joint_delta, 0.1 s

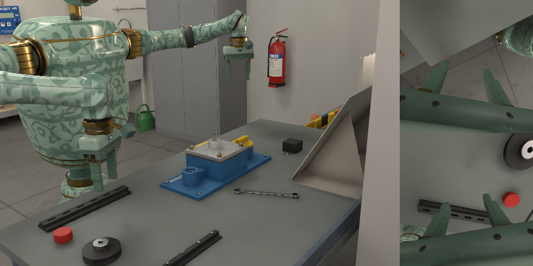R joints 100 63 -102 110 -121 97 2, 447 -320 106, 0 0 -100, 27 -96 0, 57. L joints 89 80 -70 102 137 -128 18, 420 462 212, 0 0 -100, -77 -63 0, 60. Torso joints 330. Base. Camera 1091 -933 491, -50 81 -31, 86 51 -4

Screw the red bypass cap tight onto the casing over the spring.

R495561481491501473354500 L500500500500500499501500 B500500500
